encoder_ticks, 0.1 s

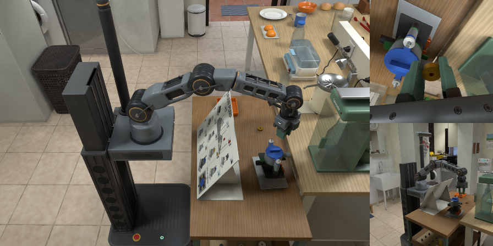R joints 10 52 52 0 75 -138, 657 -103 1079, 1 0 -100, 78 62 1, 25. Torso joints 585. Base. Camera 301 -969 1964, -4 72 -69, 100 2 -4
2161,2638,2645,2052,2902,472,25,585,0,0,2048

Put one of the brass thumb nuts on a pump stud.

2220,2628,2640,2048,2921,391,0,585,0,0,2048
